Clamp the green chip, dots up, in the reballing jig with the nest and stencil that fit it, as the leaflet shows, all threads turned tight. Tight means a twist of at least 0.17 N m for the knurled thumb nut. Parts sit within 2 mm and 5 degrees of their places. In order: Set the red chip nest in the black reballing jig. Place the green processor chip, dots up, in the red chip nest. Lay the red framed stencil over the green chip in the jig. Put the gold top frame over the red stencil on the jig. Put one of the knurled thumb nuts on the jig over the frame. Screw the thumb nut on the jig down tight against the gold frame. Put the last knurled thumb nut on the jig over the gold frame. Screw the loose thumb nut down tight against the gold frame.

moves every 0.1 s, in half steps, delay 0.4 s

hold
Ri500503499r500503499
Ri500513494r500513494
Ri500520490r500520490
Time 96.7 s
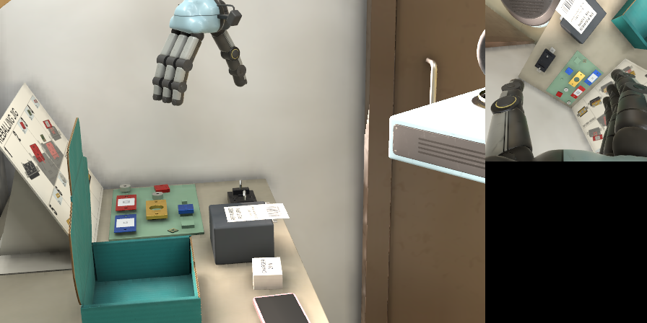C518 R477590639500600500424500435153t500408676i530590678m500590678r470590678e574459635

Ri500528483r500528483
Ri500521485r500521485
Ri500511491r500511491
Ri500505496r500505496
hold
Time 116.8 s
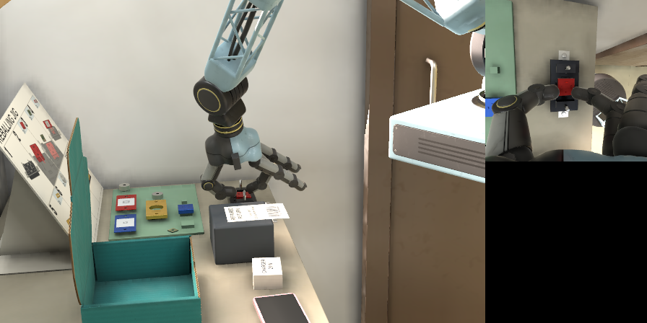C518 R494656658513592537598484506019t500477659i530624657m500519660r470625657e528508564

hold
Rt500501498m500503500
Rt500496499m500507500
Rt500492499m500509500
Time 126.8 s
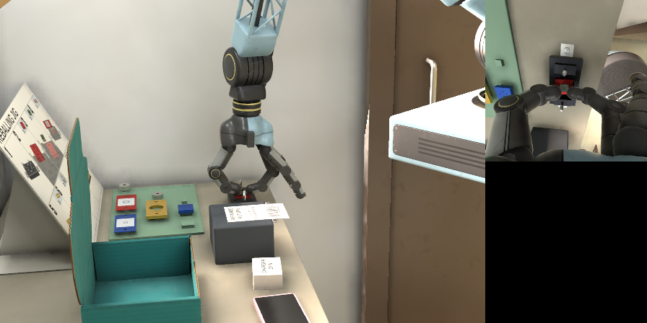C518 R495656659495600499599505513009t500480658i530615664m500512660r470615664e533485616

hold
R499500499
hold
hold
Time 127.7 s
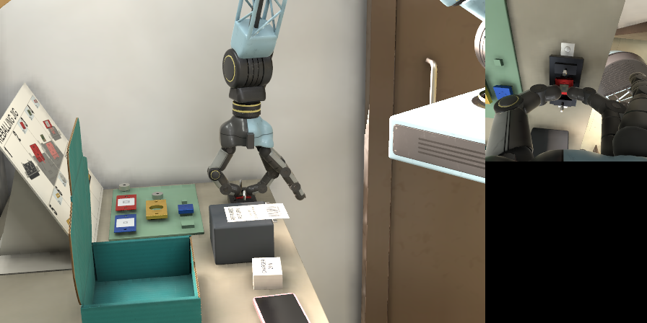C518 R495656659495600499599505513009t500480658i530615664m500512660r470615664e533485616

Rt500498500m500502500
Rt500497500m500503500
Rt500496500m500504500
Rt500496500
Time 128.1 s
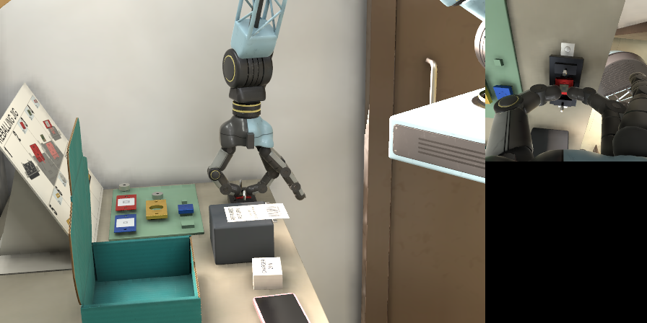C518 R495656659495600499599505513009t500479658i530615664m500512660r470615664e533485616

Ri500501500r500501500
Rt500501500i500505497m500503500r500505497
R500496500t500503500i500507495r500507495
R500488500t500504500i500506495r500506495
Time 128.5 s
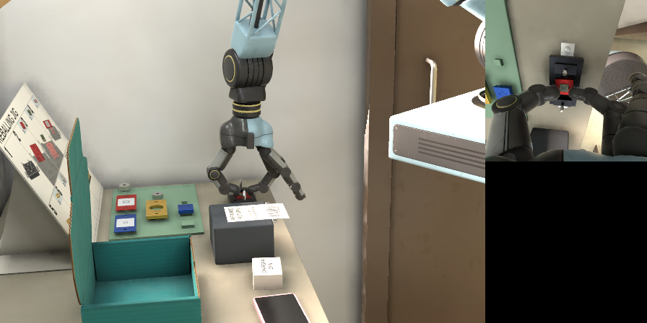C518 R495656659495600499599505513016t500476658i530615664m500515659r470615664e533485616

R500484500i500505496
R500484500r500502498
R500490500r500503497
hold
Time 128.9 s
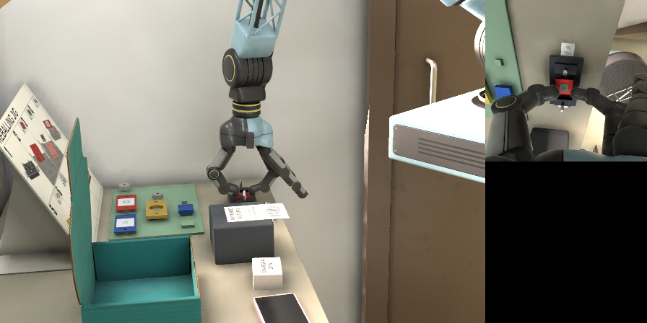C518 R495655659495600499599505513018t500478658i530621660m500518660r470622659e534485615

Rr500504496
hold
Ri500500499
R493490501t500496500m500504500
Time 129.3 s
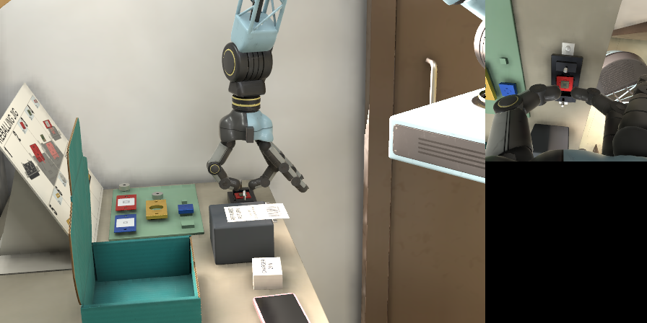C518 R495653659495600499599505513016t500479658i530624657m500518660r470622660e535483614

R482476501501500499500t500493500i500501499m500508500
R458472503t500490501m500510501
R429480503500500497500t500491500m500509500
R405490507500502494500t500493500m500506500
R394498508
R391500505501500496500t500498500
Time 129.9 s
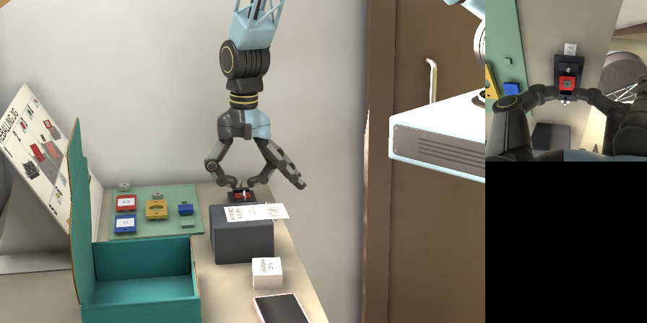C518 R490649659495600499599505513029t500473658i530625656m500525660r470622660e535483610

R393500506
R393500506501502499500e455564486
R393500506501502499500
R393504506500502497500
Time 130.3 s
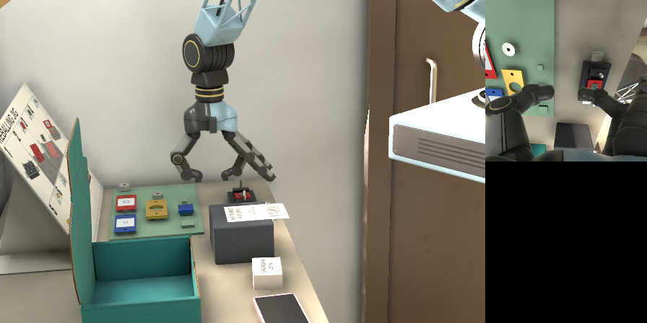C518 R469648661500600500599500512041t500467658i530625657m500531660r470622660e526494604

R397508508
R414518507500500500500
R439530505
R466536503
